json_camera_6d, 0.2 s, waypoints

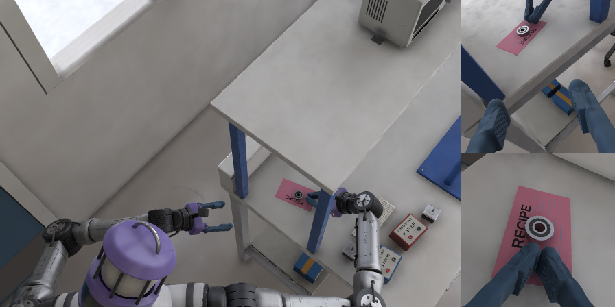R 263 147 1648, -69 -4 72, 47 -79 40, 0. L -23 192 1550, 84 -1 54, 31 83 -46, 60. Camera 1549, -6 -48 -88
{"right": {"position": [0.263, 0.147, 1.648], "rotation": [-0.551, -0.615, -0.564, 0.468, -0.787, 0.402], "gripper": 0.000}, "left": {"position": [-0.023, 0.192, 1.550], "rotation": [0.448, -0.558, -0.699, 0.308, 0.830, -0.465], "gripper": 0.060}}

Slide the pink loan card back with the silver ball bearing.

{"right": {"position": [0.303, 0.115, 1.677], "rotation": [-0.525, -0.663, -0.533, 0.561, -0.741, 0.369], "gripper": 0.000}, "left": {"position": [-0.021, 0.191, 1.552], "rotation": [0.448, -0.566, -0.692, 0.308, 0.825, -0.475], "gripper": 0.060}}
